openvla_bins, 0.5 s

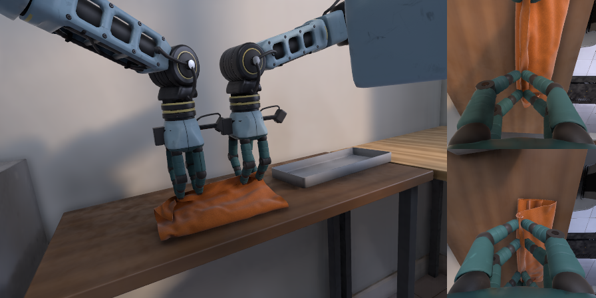R 54 53 528, 9 97 24, 37 19 -91, 0, tips 19 -10 131, 19 7 132, -19 9 131, -19 -7 131. L -67 74 484, 8 97 23, 38 19 -91, 0, tips 19 7 132, 19 -9 131, -19 -4 131, -19 10 131. Base. Camera 216, -11 -98 -18

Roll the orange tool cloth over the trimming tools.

114 134 169 134 127 130 0 128 128 128 128 128 128 128 128 128 128 128 128 114 134 169 134 127 130 0 128 128 128 128 128 128 128 128 128 128 128 128 128 128 128
